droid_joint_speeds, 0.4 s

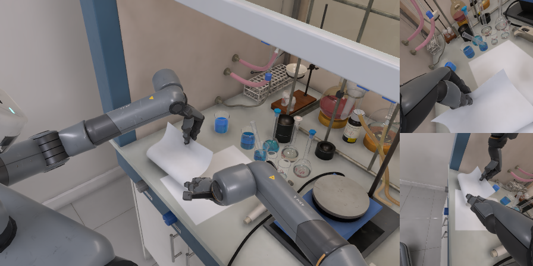R joints 44 73 -52 117 -104 52 -157, 452 -99 74, -17 9 -98, 83 55 -9, 28, tips 58 103 74, 33 142 96, 6 153 101, -22 144 97. L joints 55 24 -38 78 44 -84 27, 673 61 97, -24 4 -97, -92 32 24, 0, tips 16 -39 125, 24 -53 126, 6 -50 126, -13 -48 120. Torso joints 709. Camera -49 -346 799, 69 35 -63, 46 -89 1

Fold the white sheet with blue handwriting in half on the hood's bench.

[0.30, -0.58, -0.14, -0.31, -0.13, 0.21, -0.01, 0.72, 0.000, 0.000, 0.000, 0.000, 0.000, 0.000, 0.000, 0.000, 0.000, 0.000, 0.000, 0.000, -0.01, 0.00, 0.00, 0.02, 0.00, -0.01, 0.01, 1.00, 0.000, 0.000, 0.000, 0.000, 0.000, 0.000, 0.000, 0.000, 0.000, 0.000, 0.000, 0.000, 0.000]
